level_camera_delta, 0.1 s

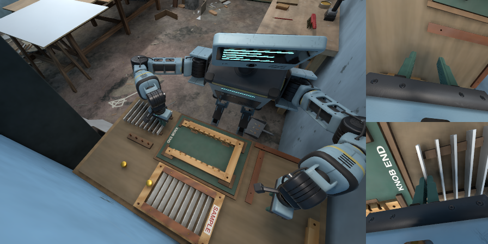R -156 755 498, 0 100 0, -89 0 46, 4. L 279 669 85, 0 100 -1, 47 1 88, 45. Base. Camera 1675, -5 83 55, 100 6 0

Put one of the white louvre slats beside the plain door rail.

R523477483497499492496 L500500500 B500500500
